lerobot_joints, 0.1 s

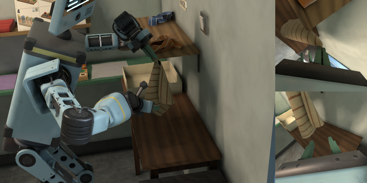R joints 126 79 -118 139 -129 23 32, 435 -194 210, 56 63 -53, 75 -66 2, 48. L joints 106 9 -55 111 -123 100 138, 481 -60 382, 54 -41 -74, 58 -46 68, 2. Torso joints 432. Base. Camera 252 -1578 994, 8 89 -45, 99 -13 -8
{"right_j1.pos": 126.2, "right_j2.pos": 78.7, "right_j3.pos": -118.1, "right_j4.pos": 139.2, "right_j5.pos": -128.7, "right_j6.pos": 23.1, "right_j7.pos": 31.8, "right_grip.pos": 43, "left_j1.pos": 106.3, "left_j2.pos": 8.6, "left_j3.pos": -54.9, "left_j4.pos": 110.6, "left_j5.pos": -123.0, "left_j6.pos": 100.1, "left_j7.pos": 138.1, "left_grip.pos": 2, "t1.pos": 431.8, "forward.pos": 0.0, "left.pos": 0.0, "turn_left.pos": 0.0}

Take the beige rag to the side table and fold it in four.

{"right_j1.pos": 126.2, "right_j2.pos": 78.7, "right_j3.pos": -118.1, "right_j4.pos": 139.2, "right_j5.pos": -128.7, "right_j6.pos": 23.1, "right_j7.pos": 31.8, "right_grip.pos": 43, "left_j1.pos": 106.3, "left_j2.pos": 8.6, "left_j3.pos": -54.9, "left_j4.pos": 110.6, "left_j5.pos": -123.1, "left_j6.pos": 100.1, "left_j7.pos": 138.1, "left_grip.pos": 4, "t1.pos": 431.8, "forward.pos": 0.0, "left.pos": -0.1, "turn_left.pos": 0.0}
